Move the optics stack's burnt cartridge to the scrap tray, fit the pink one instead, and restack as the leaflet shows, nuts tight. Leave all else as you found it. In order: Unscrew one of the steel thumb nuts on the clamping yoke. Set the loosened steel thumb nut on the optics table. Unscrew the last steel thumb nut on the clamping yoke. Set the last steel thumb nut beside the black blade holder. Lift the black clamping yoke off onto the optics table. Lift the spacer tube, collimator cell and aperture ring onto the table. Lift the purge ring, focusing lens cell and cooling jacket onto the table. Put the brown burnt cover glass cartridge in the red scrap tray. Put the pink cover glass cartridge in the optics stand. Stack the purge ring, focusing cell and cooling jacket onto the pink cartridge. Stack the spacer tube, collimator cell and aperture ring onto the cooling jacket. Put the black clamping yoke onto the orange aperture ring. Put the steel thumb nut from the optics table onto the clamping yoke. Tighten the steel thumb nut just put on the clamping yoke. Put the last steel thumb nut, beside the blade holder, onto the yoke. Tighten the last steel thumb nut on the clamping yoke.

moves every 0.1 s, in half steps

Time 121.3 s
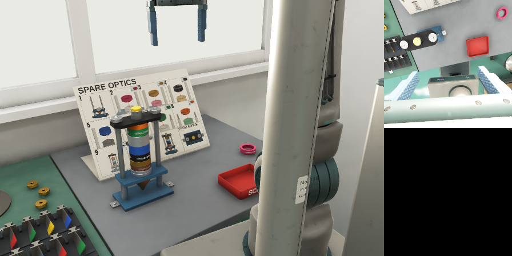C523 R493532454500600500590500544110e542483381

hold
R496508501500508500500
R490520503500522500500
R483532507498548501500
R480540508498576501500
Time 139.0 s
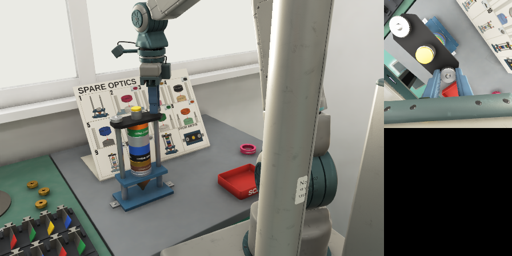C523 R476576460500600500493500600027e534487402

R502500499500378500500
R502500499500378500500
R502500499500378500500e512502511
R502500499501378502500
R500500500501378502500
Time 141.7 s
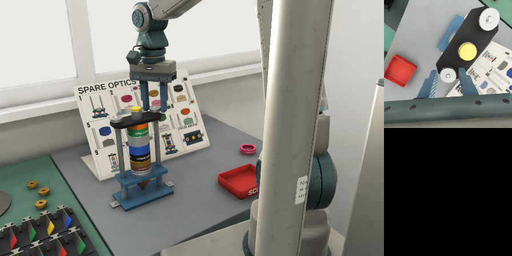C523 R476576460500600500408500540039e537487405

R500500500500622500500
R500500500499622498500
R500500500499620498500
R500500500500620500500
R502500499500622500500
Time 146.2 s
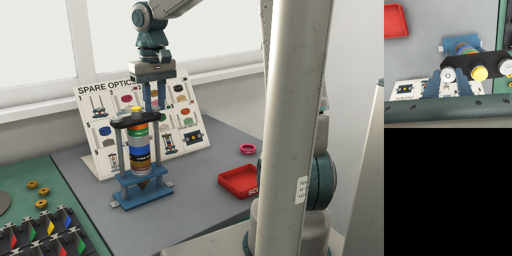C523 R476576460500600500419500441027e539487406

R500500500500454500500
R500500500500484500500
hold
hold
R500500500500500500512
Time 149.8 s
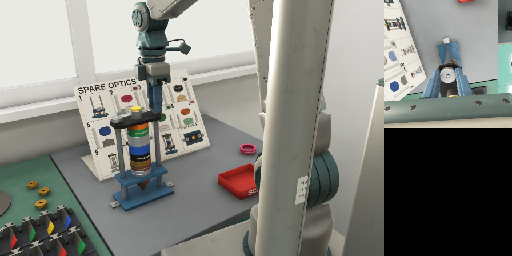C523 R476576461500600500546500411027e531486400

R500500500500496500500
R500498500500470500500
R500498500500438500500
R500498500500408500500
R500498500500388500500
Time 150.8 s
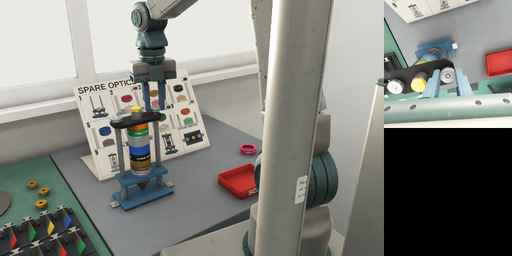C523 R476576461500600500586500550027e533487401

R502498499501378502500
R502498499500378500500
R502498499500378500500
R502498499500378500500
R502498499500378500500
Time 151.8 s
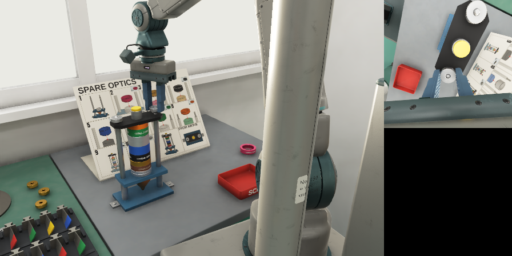C523 R476576460500600499407500538027e536487404

R501494502502378501500
R501492502502378501500
R501490502501382502500
R500494500500398500500
R500498500500420500500e512504511
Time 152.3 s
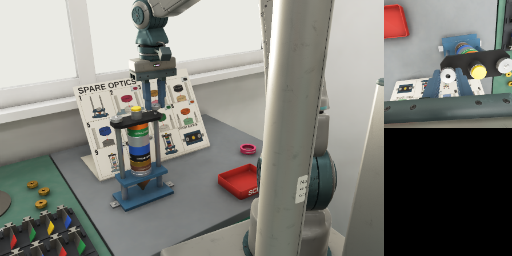C523 R476575460501600500419500441027e539487406

R500498500501454502500
R501500502501482502500
hold
hold
R500490500
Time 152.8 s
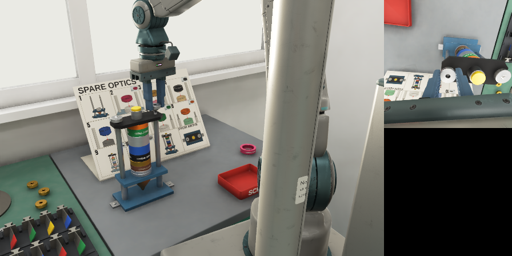C523 R476575460500600500428500430027e540487407

R500482500e506500500
R501474502500504500500e506498498
R505472509500508500500
R515474529500528500500
R528482552500550500500
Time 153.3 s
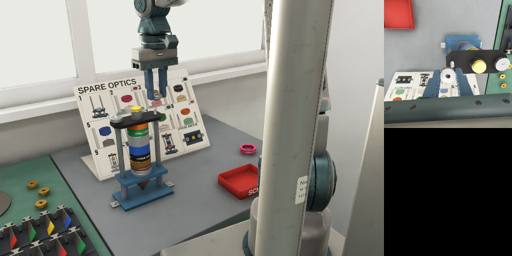C523 R478568464500600500419500441027e541487406

R537502566498578499500
R537522566498598499500
R530544558500608500500
R527558548502610499500
R522568539501610498500
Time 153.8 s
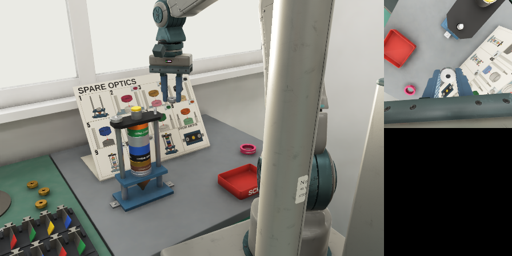C523 R487578480500600500404500529027e540490415

R519572536499612498500
R516576531500612500500
R514576525500612500500
R512578519500612500500
R511580515500612500500
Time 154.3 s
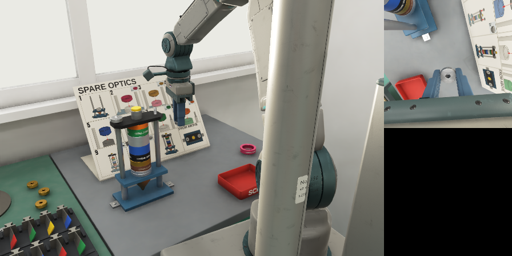C523 R491598487500600500475500597027e535495424

R509580514499612498500
R505582511499612498500
R504584507500610500500
R503582503502608499500
R502580501500600500500
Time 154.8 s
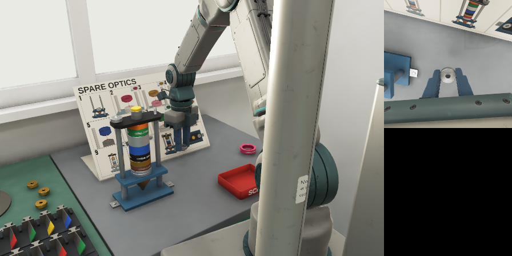C523 R492620489500600500568500573027e526502432

R500580500500584500500
R500572500500558500500
R500558500500532500500
R500538500500512500500
R502522499
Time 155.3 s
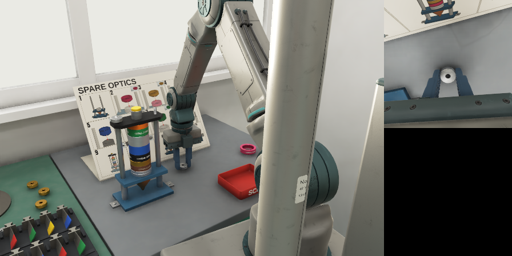C523 R492636489500600500590500543027e518509439

R499508498
R499504498500500500500
hold
hold
R500500500500500500500
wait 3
R500500500500500500515
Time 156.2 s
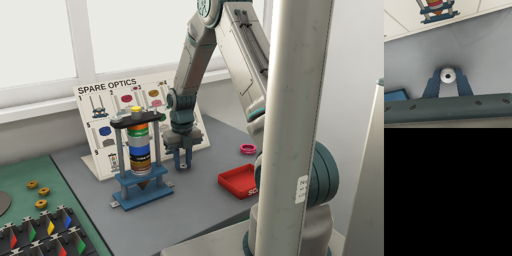C523 R492636489500600500590500543027e518510439

hold
hold
hold
R500494500
R499480498
R499456498500504500500
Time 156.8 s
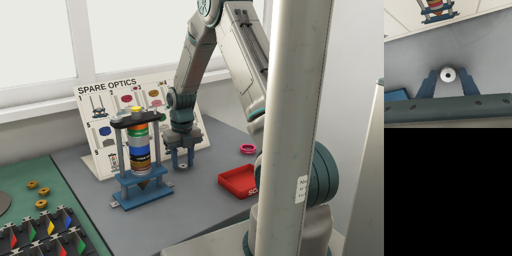C523 R492634489500600500590500543042e518509438

R500422500500514500500
R500396500500528500500
R496382495498544501500
R490378488498562501500
R479378479499580498500
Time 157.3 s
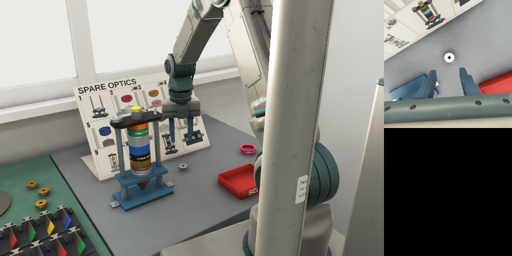C523 R491608488500600500599500512042e522497423

R472380469499594498500
R468384464498602501500
R470386463498608501500
R467386462498610499500
R459398454499612498497
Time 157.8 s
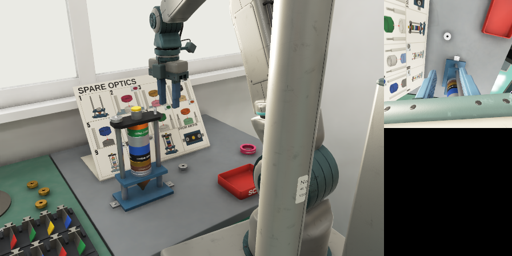C523 R483576478500600500569500427042e523489406

R446426439500612500500
R434456422500608500500
R424482410498600501500
R421496407498588499500
R422502411499572498500
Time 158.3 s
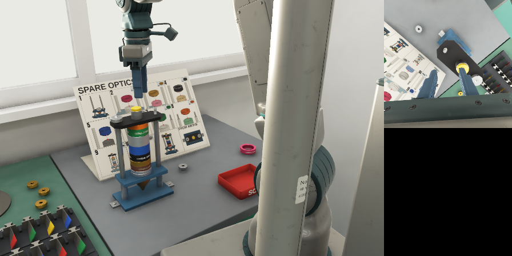C523 R466565458500600500482500402039e523487395

R432500422500554500500
R451500444501536502500
R471500467500522500500
R487500485
R497500497
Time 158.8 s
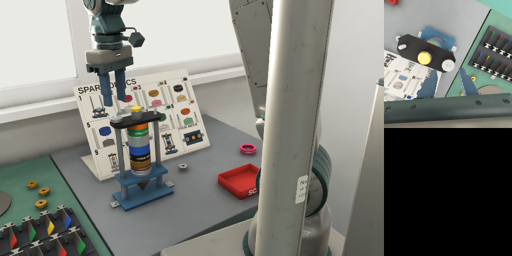C523 R454565445501600500453501411039e520487392

hold
hold
hold
R500506500501504502500
R500514500501506502500
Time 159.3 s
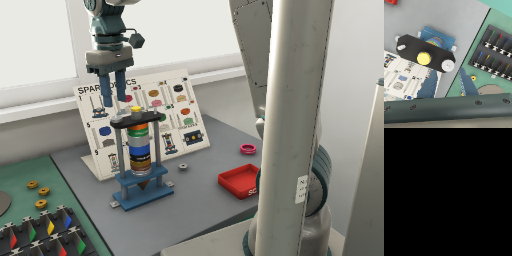C523 R454566445500600500452500412039e521487392

R500520500498508501500
R501522502498510501500
R501528502500506500500
R502534499
R499534498
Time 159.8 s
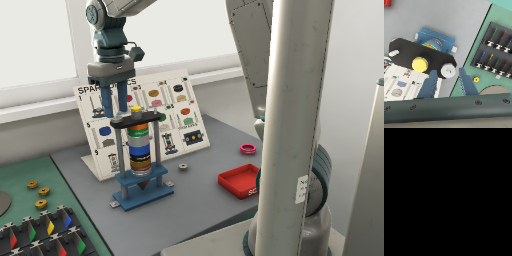C523 R454574445500600500448500415039e519487393

R500528500
R500518500
R502510499500500500461
hold
hold
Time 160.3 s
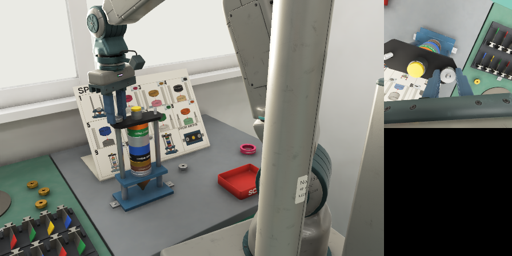C523 R454577445500600500448500414027e518488393

hold
R501500502500498500500
R501498502500478500500
R501498502500452500500
R501498502500418500500
R501498502500392500500
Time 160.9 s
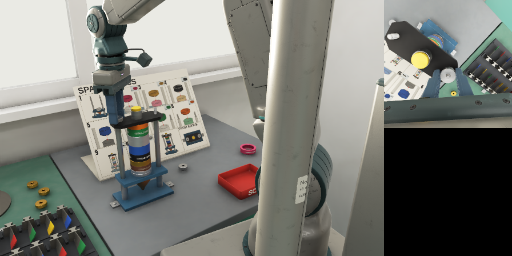C523 R454577445500600500490500401027e518488394

R501498502501382502500
R500498500501380502500
R500498500501378502500
R500498500501378502500
R500498500501378502500
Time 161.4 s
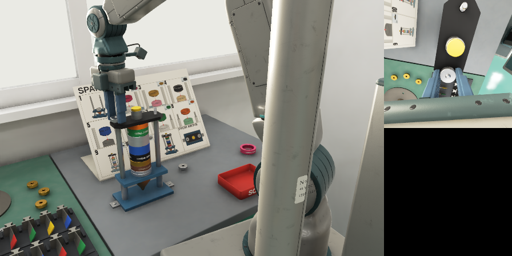C523 R454577445500600499584499446027e520488396

R500498500502378501500
R502498499501378502500
R502498499501378502500
R502498499501378502500
R502498499501378502500
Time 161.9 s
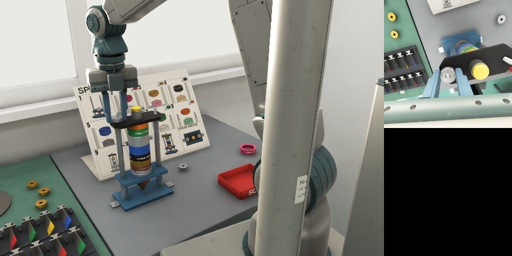C523 R454577445500600500585500552027e521488398

R502498499500378500500
R502498499500378500500
R502498501500378500500
R502498501500378500500
R502498501500380500500
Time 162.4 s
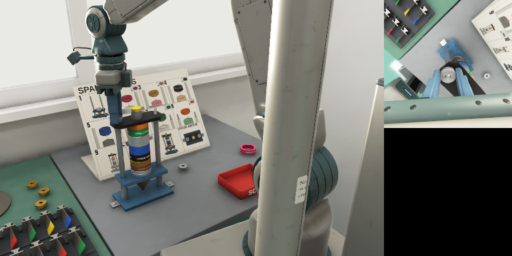C523 R454577445500600500491500600027e522488400

R502498501500380500500
R502498501500378500500
R502498501500378500500
R502498501500378500500
R502498501501378502500
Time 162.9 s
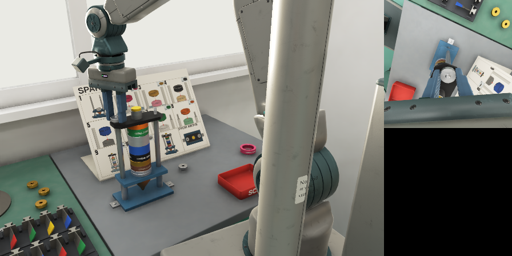C523 R454577445500600500407500536027e524488402

R502498501501378502500
R502498501501378502500
R501498502501378502500
R501498502501384502500
R501498502501406502500
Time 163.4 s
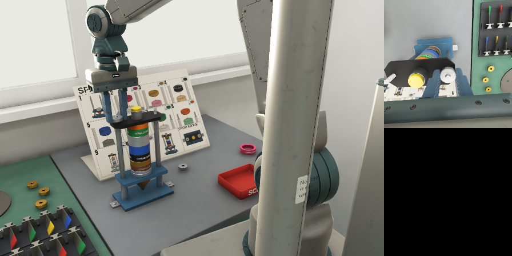C523 R454577445500600500424500435027e526489405

R501498502501432502500
R501498502499464502500
R501498502498488501500
R501498502500498500500
hold
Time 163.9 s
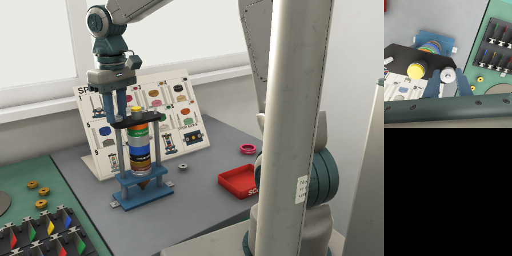C523 R454577445500600500441500419027e526489406

hold
R501498502500502500512
hold
hold
hold
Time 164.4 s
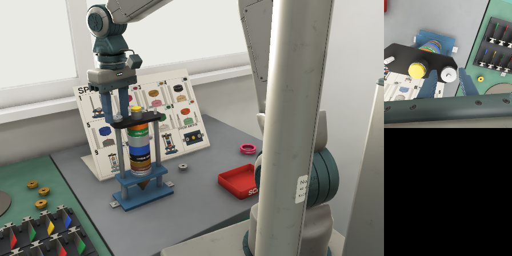C523 R454577446500600500441500419039e527489406

R499500498500506500500
R499500498500530500500
R499502498500560500500
R500502500500590500500
R500500500500610500500
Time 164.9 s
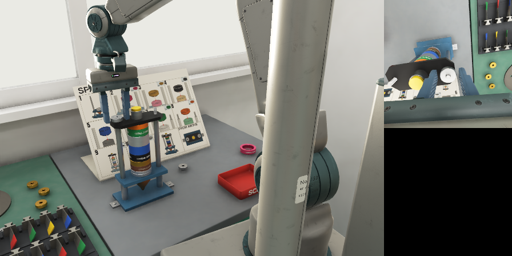C523 R454577445500600500409500458039e526488405

R502498499500620500500
R502500499500622500500
R500500500500622500500
R499500502498622499500
R501500502498622499500
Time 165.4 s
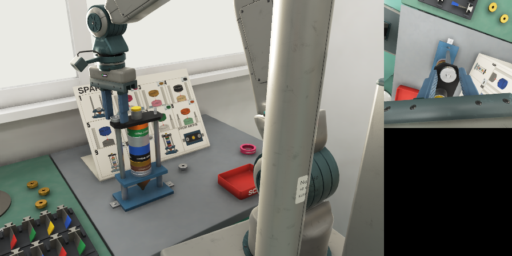C523 R454577445500600500422500563039e524488402

R500500500500622500500
R500498500500622500500
R500498500499622498500
R501500502499620498500
R500502500500620500500
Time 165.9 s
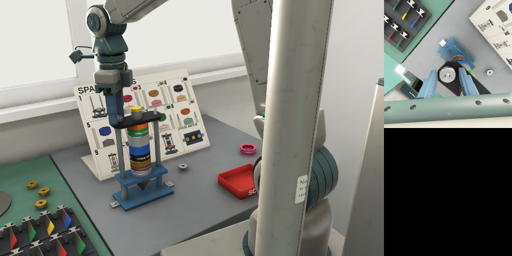C523 R454577446500600500522500598039e522488400

R502500499500622500500
R502500499499622498500
R500500500500622500500
R498500501500622500500
R500498500498622501500
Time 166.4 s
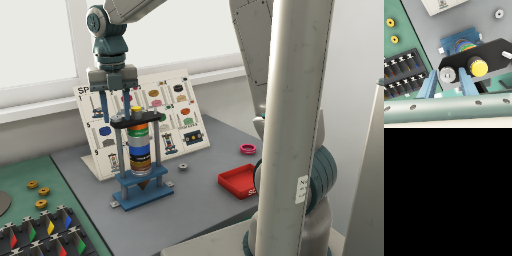C523 R454577445500600500597500523039e521488398

R500500500498620501500
R500500500500620500500
R500500500500618500500
R500500500500604500500
R502500499499580498461
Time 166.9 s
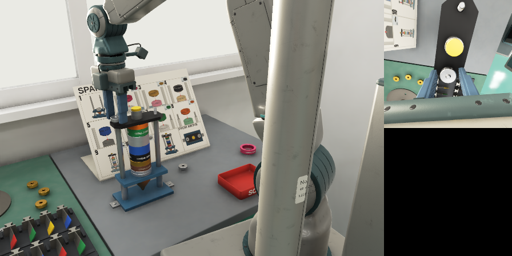C523 R454577445500600500571500429039e520488396

R500498500500546500500
hold
R500500500500502500500
R500500500500494500500
R500500500500470500500
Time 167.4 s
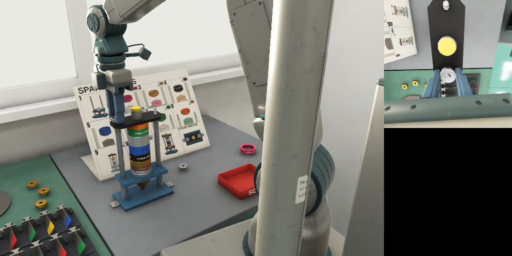C523 R454577445500600500564500423027e520488396

R500500500500438500500
R500500500500408500500
R500500500500390500500
R500500500501382502500
R502500499501378502500
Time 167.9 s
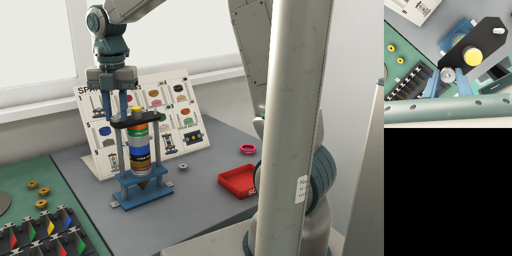C523 R454577445500600500600500503027e521488397

R502500499501378502500
R502500499500378500500
R502500499500378500500
R502500499500378500500
R502500499501378502500
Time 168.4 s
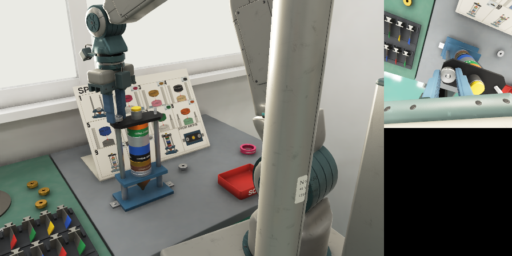C523 R454577445500600500541500591027e522488399

R502500499501378502500
R502500499500378500500
R502500499500380500500
R502500501500380500500
R502500501500378500500
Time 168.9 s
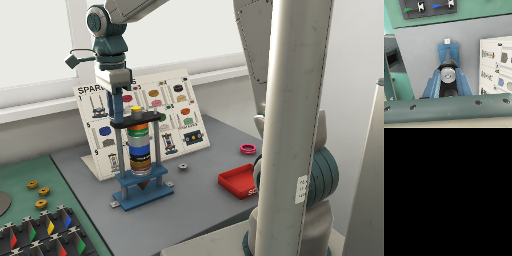C523 R454577445500600500437500577027e524488401

R502500501500378500500
R502500501501378502500
R502500501501378502500
R502500501502378501500
R501500502502378501500
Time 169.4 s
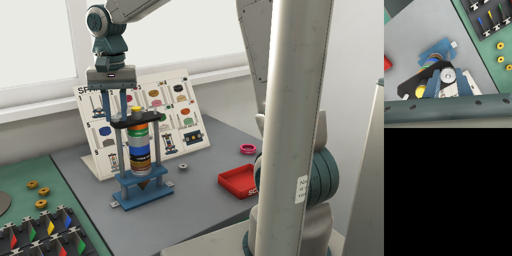C523 R454577445500600500403500477027e525488404

R501500502501382502500
R501500502501398502500
R500500500501420502500
R500500500501454502500
hold
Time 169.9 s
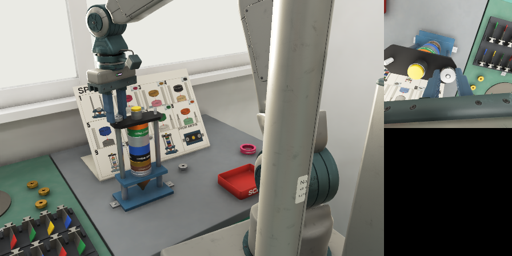C523 R454577445500600500440500420027e527489406

hold
hold
R500500500500500500512
hold
hold
hold
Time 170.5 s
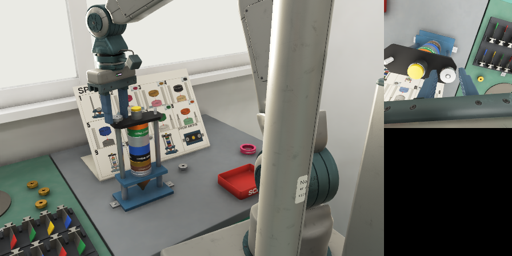C523 R454577445500600500441500420039e527489406

R500498500498516501500
R500500500498544501500
R500500500500576500500
R500500500500602500500
R500500500500616500500
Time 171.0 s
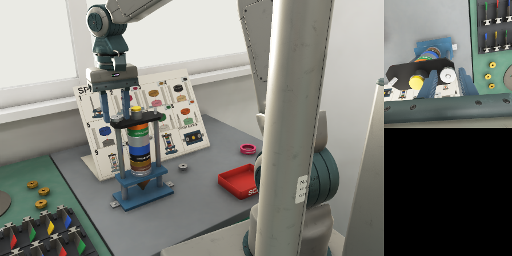C523 R454577445500600500409500458039e526488404

R500500500499622498500
R500500500499622498500
R500498500500622500500
R502500499500622500500
R500500500499622498500
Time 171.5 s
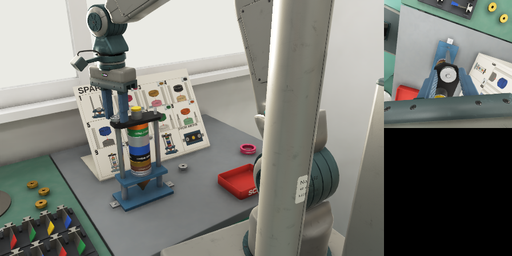C523 R454577445500600500423500563039e524488401

R501500502499620498500
R501500502500620500500
R502500499500622500500
R500500500500622500500
R498500501498622501500
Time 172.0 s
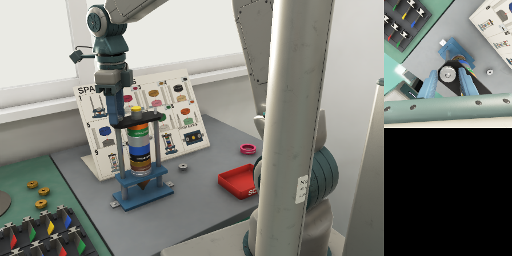C523 R454577445500600500522500598039e523488399

R500500500498622501500
R500498500499622498500
R500500500499620498500
R500500500500620500500
R502500499500622500500
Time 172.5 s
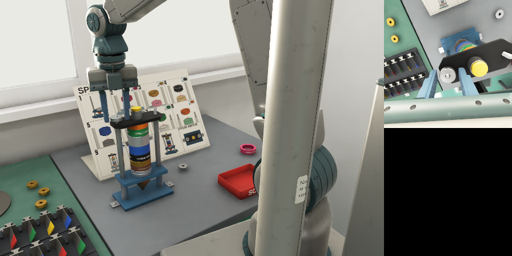C523 R454577445500600500597500524039e521488398

R500498500500622500500
R500500500500622500500
R500500500500612500500
R500500500500594500500
R500500500500562500461
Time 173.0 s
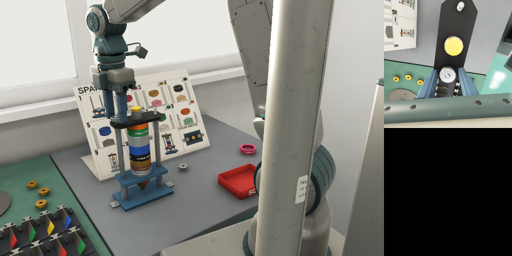C523 R454577445500600500570500429039e520488396

R500500500500528500500
R501500502500508500500
hold
R502500501500484500500
R502500501500454500500
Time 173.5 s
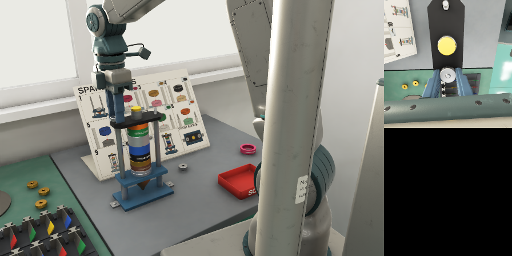C523 R454577445500600500564500423027e520488396

R502500499500422500500
R502500499500396500500
R502500499500384500500
R502500499500378500500
R502500499500378500500
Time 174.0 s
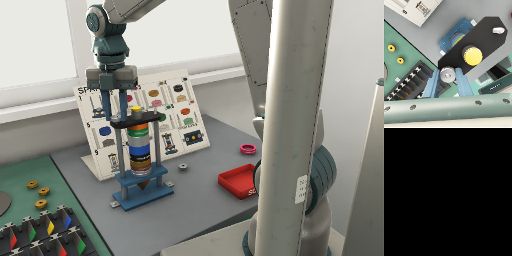C523 R454577445500600500600500503027e521488397

R502500499500378500500
R502500499500378500500
R502500499501378502500
R502500499501378502500
R502500499500378500500
